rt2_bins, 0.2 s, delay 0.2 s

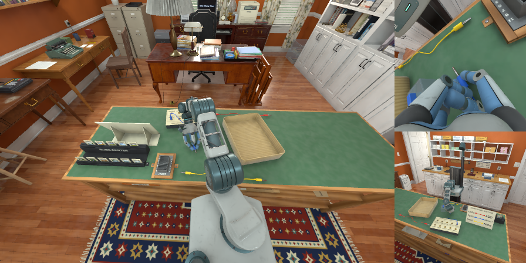R 479 196 24, -67 -23 -70, 66 23 -71, 0, tips 0 21 130, 14 0 160, 0 -18 95, -13 0 160. Base. Head 1 51. Camera 16 166 752, 63 1 -77, 2 -100 0

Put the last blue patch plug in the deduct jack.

0 128 128 140 132 114 128 255 128 128 128 128 128 128 128 128 128 128 128 128 128 128 128 128 128
